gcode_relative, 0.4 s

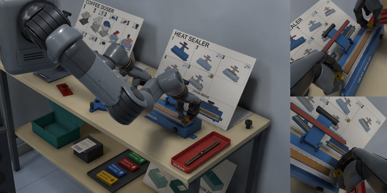R 591 -117 73, -1 0 -100, 97 23 -1, 17, tips 14 30 123, 25 64 124, 6 63 123, -14 42 57. L 505 99 73, 1 0 -100, -100 10 -1, 16, tips 17 -32 123, 25 -66 125, 6 -64 124, -13 -42 57. Base. Camera -171 -1378 1001, 37 79 -50, 91 -41 2

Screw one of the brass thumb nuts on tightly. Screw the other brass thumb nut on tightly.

T1 G91 G1 X0.6 Y-0.6 Z-0.6 A0.1 B-0.6 C-41.0 S1.6
T1 M100 (thumb) 2.0 -0.4 -0.7
T2 G91 G1 X-0.7 Y-0.8 Z-0.2 A0.2 B-0.1 C-40.9 S1.2
